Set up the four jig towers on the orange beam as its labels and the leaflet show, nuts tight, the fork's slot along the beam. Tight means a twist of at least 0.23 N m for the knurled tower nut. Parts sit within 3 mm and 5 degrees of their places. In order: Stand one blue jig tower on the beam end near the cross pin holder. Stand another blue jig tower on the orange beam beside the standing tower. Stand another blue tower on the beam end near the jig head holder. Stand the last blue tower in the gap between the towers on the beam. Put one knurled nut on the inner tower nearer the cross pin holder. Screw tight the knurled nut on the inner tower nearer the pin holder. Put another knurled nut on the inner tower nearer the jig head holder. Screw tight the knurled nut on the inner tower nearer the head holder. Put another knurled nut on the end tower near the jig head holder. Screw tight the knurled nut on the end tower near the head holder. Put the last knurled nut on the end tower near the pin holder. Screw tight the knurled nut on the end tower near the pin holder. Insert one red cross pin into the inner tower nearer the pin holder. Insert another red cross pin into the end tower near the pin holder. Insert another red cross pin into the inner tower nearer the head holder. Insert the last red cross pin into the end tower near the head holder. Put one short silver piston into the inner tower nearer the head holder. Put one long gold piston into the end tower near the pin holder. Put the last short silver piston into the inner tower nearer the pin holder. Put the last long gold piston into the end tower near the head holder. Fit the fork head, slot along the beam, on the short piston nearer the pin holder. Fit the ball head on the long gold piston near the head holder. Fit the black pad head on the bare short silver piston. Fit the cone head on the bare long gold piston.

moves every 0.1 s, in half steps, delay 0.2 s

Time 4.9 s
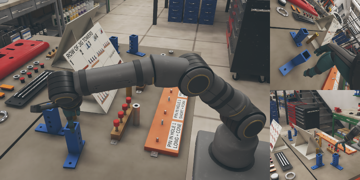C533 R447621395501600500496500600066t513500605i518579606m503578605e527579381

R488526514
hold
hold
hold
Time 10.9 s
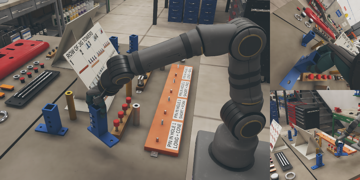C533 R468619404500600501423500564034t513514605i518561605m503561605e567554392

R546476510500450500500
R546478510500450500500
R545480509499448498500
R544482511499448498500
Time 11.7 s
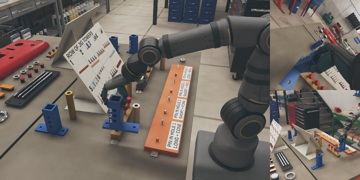C533 R482615407500600501401500511034t513514605i518561605m503561605e586553396

R546498510501448497500
R546500510501448497500
R546502510501448497500
R546502510500450500500
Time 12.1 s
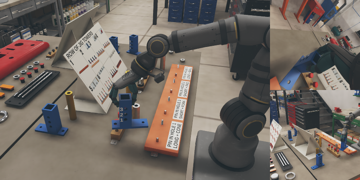C533 R490615408500600501402500482034t513514605i518561605m503561605e591554401

R544502511500450500500
R543504510500448500500
R543504510499448498500
R545506509499448498500
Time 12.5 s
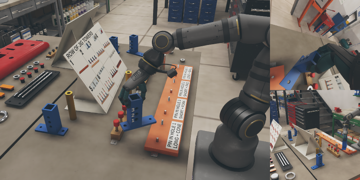C533 R497616410500600501411500455034t513514605i518561605m503561605e594556405

R546504510501450497500e506508526
R546504510502450499500
R546504510502450499500
R544506511502448499500
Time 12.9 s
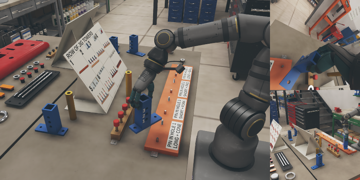C533 R505618411500600501428501431034t513514605i518561605m503561605e595557409

R543506510499448498500
R540508509499452498500
R539510507499456498500
R532512507502464499500
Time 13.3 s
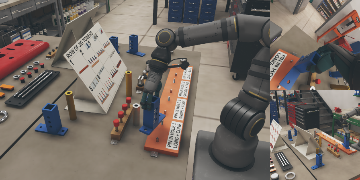C533 R512620413499600501451501413034t513514605i517561605m503561605e595558413

R526516505502472499500
R516514504502482499500
R511512503499488498500
hold
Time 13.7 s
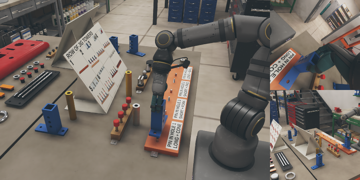C533 R517623414499600502469501405034t513514605i517561605m503561605e595558414

hold
hold
R498494501502500499500
hold
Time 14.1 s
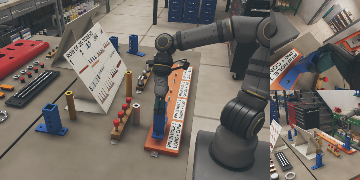C533 R518625414500600501473501404034t513514605i517561605m503561605e594558415

hold
hold
hold
hold
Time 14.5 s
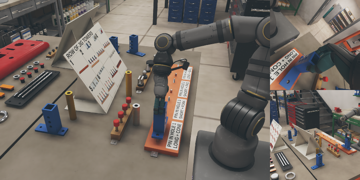C533 R518625414500600501473501404034t513514605i517561605m503561605e594558414

hold
hold
R497494499
hold
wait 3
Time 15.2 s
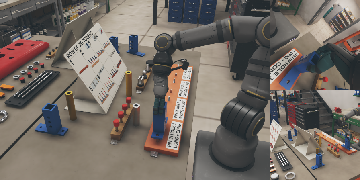C533 R518625414500600501473501404034t513514605i517561605m503561605e593558414

hold
hold
R501500502
R501506502t502531490i500481495
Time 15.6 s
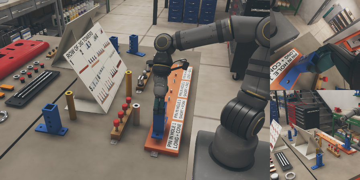C533 R518625414500600501473501404034t513514605i517561605m503561605e593558414

R500512500
R498518501
R500522500
R501524502
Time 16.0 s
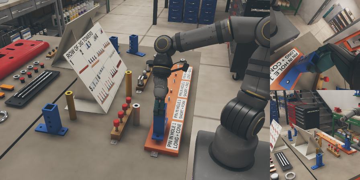C533 R518627414500600501473501404034t513514605i518561606m503561605e593558415

R500516500
R500506500
hold
hold
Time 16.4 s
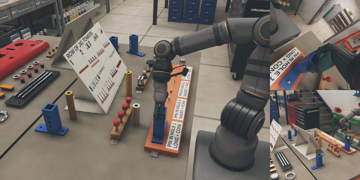C533 R518631414500600501473501404034t513514605i519561606m504561605e592558415

hold
R498502501t501516497i499490498m500494499
Rt501500500i500499500m500499500
Rt500499500i500501500m500501500
Rt500499500i500502500m500502500
Rt500499500i500502500m500502500
R498494501t500498500i500503500m500503500
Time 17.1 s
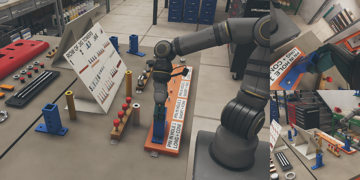C533 R518631414500600502473501404039t513512605i518563606m504563606e592558415

R498470501t500493500i500508500m500508500
R498438501t500490499i500512499m500512499
R498404501t500489499i499513499m500513499
R500380500t500493500
R500366500m500504500
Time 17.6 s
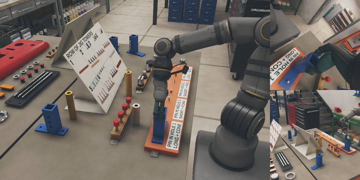C533 R518625414500600502473502404056t513505605i518572605m503573605e594558414

R500368500i500501500
R500404500
R500448500t500501500
hold
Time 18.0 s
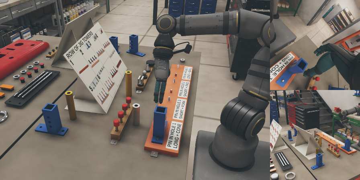C533 R518604414500600502473502404067t513499605i518579605m503579605e596558413

hold
hold
hold
B500496500
B500484500
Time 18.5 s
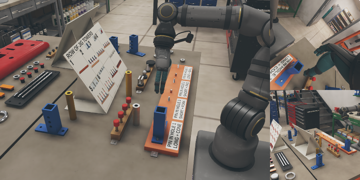C533 R518600414500600502473502404066t513500605i518579605m503579605e596558413

B500470499
B500464499
B500470499
B500485499
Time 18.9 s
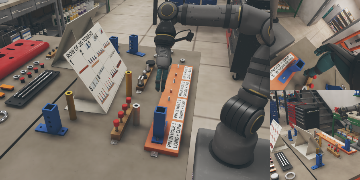C533 R521600422500600502473502404066t513500605i518579605m503579605e599558423

hold
hold
hold
hold
